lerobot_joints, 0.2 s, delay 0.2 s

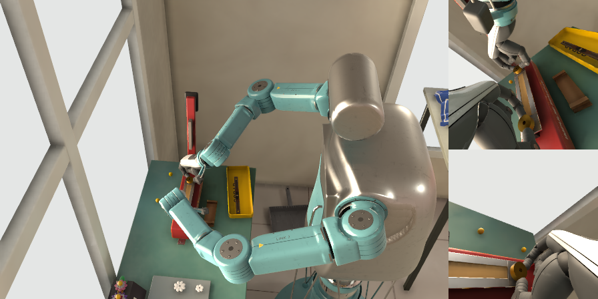R joints 74 31 -88 97 33 -91 103, 542 -179 871, 0 -1 -100, 82 -57 0, 5, tips 14 32 105, 18 59 107, 6 44 63. L joints 79 14 -89 64 95 -47 -32, 550 -19 875, 0 0 -100, -26 97 0, 10, tips 19 -29 107, 21 -63 109, 6 -45 62. Torso joints 318. Base. Camera 309 914 2119, 8 -71 -70, -99 -11 0
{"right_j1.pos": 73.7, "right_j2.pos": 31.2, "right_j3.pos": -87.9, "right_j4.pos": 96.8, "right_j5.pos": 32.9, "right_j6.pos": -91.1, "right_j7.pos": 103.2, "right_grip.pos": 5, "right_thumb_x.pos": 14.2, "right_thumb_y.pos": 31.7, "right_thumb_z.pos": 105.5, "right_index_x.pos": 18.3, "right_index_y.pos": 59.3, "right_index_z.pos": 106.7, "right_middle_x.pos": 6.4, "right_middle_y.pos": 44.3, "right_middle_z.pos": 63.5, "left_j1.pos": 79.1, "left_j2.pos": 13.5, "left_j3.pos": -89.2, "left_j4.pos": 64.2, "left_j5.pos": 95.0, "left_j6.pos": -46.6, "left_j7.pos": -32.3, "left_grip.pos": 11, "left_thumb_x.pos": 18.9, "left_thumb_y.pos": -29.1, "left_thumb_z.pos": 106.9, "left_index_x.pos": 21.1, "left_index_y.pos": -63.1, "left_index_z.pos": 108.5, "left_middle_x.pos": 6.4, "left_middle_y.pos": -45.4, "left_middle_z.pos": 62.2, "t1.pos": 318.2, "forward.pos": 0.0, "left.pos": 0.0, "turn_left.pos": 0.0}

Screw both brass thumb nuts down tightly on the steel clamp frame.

{"right_j1.pos": 73.9, "right_j2.pos": 30.5, "right_j3.pos": -87.8, "right_j4.pos": 95.8, "right_j5.pos": 33.1, "right_j6.pos": -91.0, "right_j7.pos": 102.9, "right_grip.pos": 4, "right_thumb_x.pos": 14.3, "right_thumb_y.pos": 30.8, "right_thumb_z.pos": 105.7, "right_index_x.pos": 18.3, "right_index_y.pos": 60.4, "right_index_z.pos": 106.9, "right_middle_x.pos": 6.4, "right_middle_y.pos": 43.5, "right_middle_z.pos": 63.3, "left_j1.pos": 79.0, "left_j2.pos": 13.5, "left_j3.pos": -89.2, "left_j4.pos": 64.2, "left_j5.pos": 95.0, "left_j6.pos": -46.5, "left_j7.pos": -32.3, "left_grip.pos": 10, "left_thumb_x.pos": 18.8, "left_thumb_y.pos": -28.1, "left_thumb_z.pos": 106.9, "left_index_x.pos": 20.8, "left_index_y.pos": -64.2, "left_index_z.pos": 108.5, "left_middle_x.pos": 6.4, "left_middle_y.pos": -45.4, "left_middle_z.pos": 62.1, "t1.pos": 318.2, "forward.pos": -0.1, "left.pos": 0.0, "turn_left.pos": 0.0}
